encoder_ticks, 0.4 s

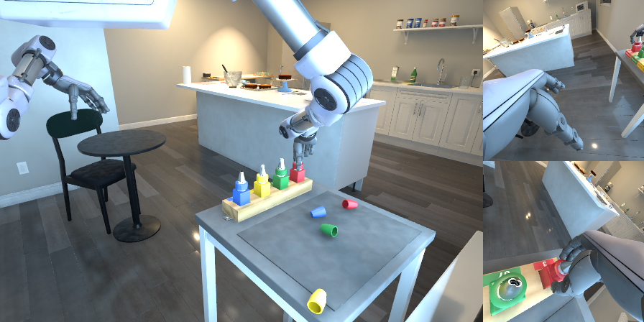R joints -28 40 93 14 -32 39, 328 -530 960, 0 0 -100, 94 -34 0, 48, tips 15 15 124, 23 79 125, 5 78 125, -11 40 66, -27 38 59. L joints 9 12 114 48 -95 -16, 460 194 1146, -18 -26 -95, -77 64 -3, 96, tips 15 12 123, 26 -105 124, 5 -106 125, -16 -106 122, -40 -102 103. Torso joints 713. Base. Camera -582 -148 1347, 92 -17 -37, -18 -98 1
1730,2500,3103,2206,1689,2494,48,15,15,124,23,79,125,5,78,125,-11,40,66,-27,38,59,2155,2185,3347,2600,969,1863,96,15,12,123,26,-105,124,5,-106,125,-16,-106,122,-40,-102,103,713,0,0,2048

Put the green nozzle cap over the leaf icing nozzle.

1648,2601,3219,2142,1622,2663,48,15,15,124,23,79,125,5,78,125,-11,40,66,-27,38,59,2155,2185,3348,2600,969,1863,96,15,12,123,26,-105,124,5,-106,125,-16,-106,122,-40,-102,103,713,0,0,2048
